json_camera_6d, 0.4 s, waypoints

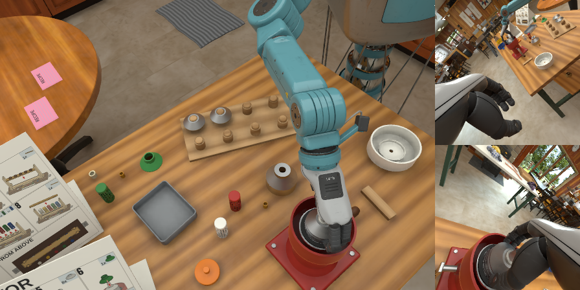R 200 141 624, 9 56 82, 13 81 -57, 59, tips 15 10 124, 24 84 126, 6 83 125. L 846 -230 610, 9 56 82, 76 -57 30, 28, tips 15 -26 124, 24 -68 125, 6 -68 125. Base. Camera 788, -10 -56 -82
{"right": {"position": [0.200, 0.141, 0.624], "rotation": [0.987, -0.158, -0.004, 0.127, 0.810, -0.572], "gripper": 0.059, "thumb": [0.015, 0.010, 0.124], "index": [0.024, 0.084, 0.126], "middle": [0.006, 0.083, 0.125]}, "left": {"position": [0.846, -0.230, 0.610], "rotation": [-0.640, -0.599, 0.482, 0.763, -0.570, 0.304], "gripper": 0.028, "thumb": [0.015, -0.026, 0.124], "index": [0.024, -0.068, 0.125], "middle": [0.006, -0.068, 0.125]}, "base": [0.000, 0.000, 0.000]}

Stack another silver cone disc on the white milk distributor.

{"right": {"position": [0.200, 0.141, 0.624], "rotation": [0.987, -0.158, -0.004, 0.127, 0.810, -0.572], "gripper": 0.069, "thumb": [0.015, 0.005, 0.124], "index": [0.024, 0.089, 0.126], "middle": [0.006, 0.089, 0.125]}, "left": {"position": [0.846, -0.230, 0.610], "rotation": [-0.640, -0.600, 0.481, 0.763, -0.570, 0.304], "gripper": 0.028, "thumb": [0.015, -0.026, 0.124], "index": [0.024, -0.068, 0.125], "middle": [0.006, -0.068, 0.125]}, "base": [0.000, 0.000, 0.000]}
